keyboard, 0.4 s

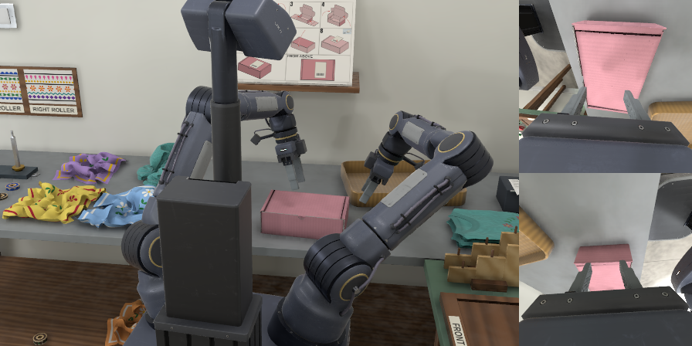R 286 674 1441, -38 91 17, -25 7 -97, 50. L 103 661 1494, 25 95 -20, 29 13 95, 67. Base. Camera 801, 0 39 92, 100 1 0

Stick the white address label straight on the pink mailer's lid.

R> d106 r25 w9 i8 e5 l13 z8 L> a11 r6 w55 k10 e2 l15 x58
